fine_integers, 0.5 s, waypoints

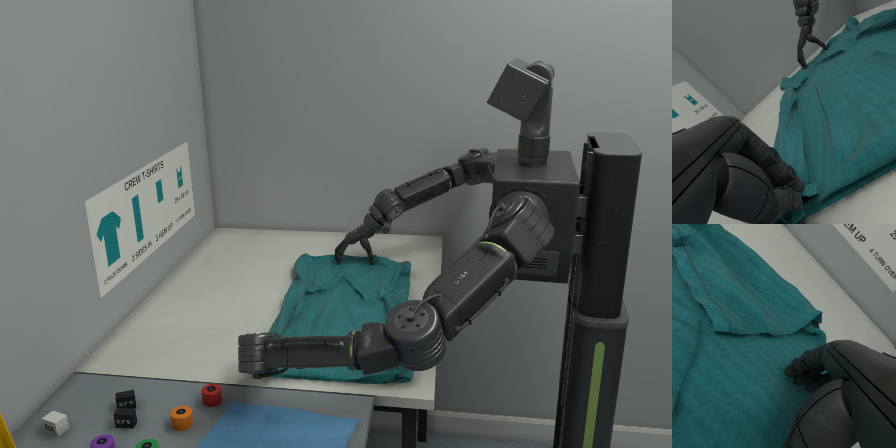R 520 -297 12, 2 0 -100, 98 18 2, 81, tips 13 -10 103, 17 89 104, 3 90 105, -11 90 102, -23 88 86. L 554 310 28, 10 -37 -92, -25 89 -39, 0, tips 11 -33 104, 18 -41 105, 3 -41 107, -11 -38 102, -23 -40 92. Base. Camera 105 1427 775, 25 -91 -34, -97 -25 -3
52024,-29680,1194,19990,24037,291,8060,1331,-976,10296,1736,8898,10373,338,8962,10494,-1078,8978,10189,-2338,8796,8567,55385,31016,2815,-4075,30020,-6073,0,1143,-3328,10407,1839,-4118,10515,268,-4074,10657,-1090,-3782,10175,-2280,-3967,9159,0,0,0

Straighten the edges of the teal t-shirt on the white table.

52034,-29658,1217,20015,24044,256,8060,1319,-596,10394,1724,8847,10435,249,8951,10462,-1073,8997,10184,-2330,8820,8582,53787,30803,2615,-4116,29989,-5986,0,1683,-6396,8603,1560,-2301,9574,480,-2823,9994,-1085,-3765,10166,-2315,-4001,9156,0,-1,4
